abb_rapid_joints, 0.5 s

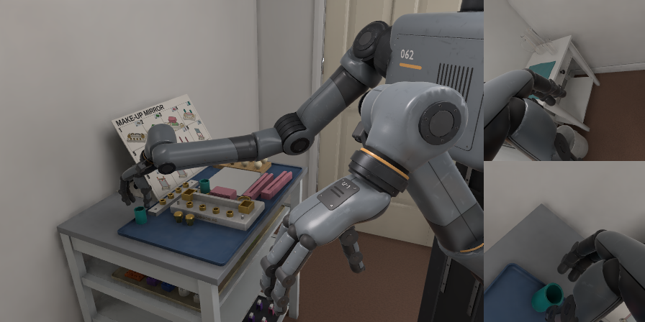R joints 31 22 -3 60 -4 -65 49, 683 -437 854, 0 0 -100, 74 -68 0, 44, tips 17 16 124, 26 77 125, 6 77 124, -13 40 66. L joints 5 0 -12 140 -7 -108 9, 453 203 1042, 0 0 -100, -100 0 0, 96, tips 17 13 122, 29 -106 123, 6 -107 125, -18 -107 121. Torso joints 712. Camera 627 522 1346, -24 -89 -38, -96 28 -4
T_ROB_R: MoveAbsJ [30.8,22.0,-2.5,60.3,-4.4,-64.6,48.7], vmax, fine, tool0;
T_ROB_R: g_MoveTo 44.1;
T_ROB_R: Set_thumb [16.8,16.3,123.5];
T_ROB_R: Set_index [26.3,76.7,124.5];
T_ROB_R: Set_middle [5.6,77.0,124.4];
T_ROB_R: Set_ring [-13.1,40.1,66.5];
T_ROB_L: MoveAbsJ [5.3,0.5,-12.0,139.8,-7.2,-108.4,9.5], vmax, fine, tool0;
T_ROB_L: g_MoveTo 96.0;
T_ROB_L: Set_thumb [16.9,12.7,122.0];
T_ROB_L: Set_index [29.1,-106.0,123.5];
T_ROB_L: Set_middle [5.6,-106.9,124.6];
T_ROB_L: Set_ring [-18.0,-107.0,121.0];
Set_torso [711.7];

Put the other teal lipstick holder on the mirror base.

T_ROB_R: MoveAbsJ [30.7,21.6,-2.9,58.3,-4.9,-62.4,49.5], vmax, fine, tool0;
T_ROB_R: g_MoveTo 44.4;
T_ROB_R: Set_thumb [16.9,16.2,123.5];
T_ROB_R: Set_index [26.0,76.4,124.5];
T_ROB_R: Set_middle [5.6,77.4,124.4];
T_ROB_R: Set_ring [-13.2,40.1,66.6];
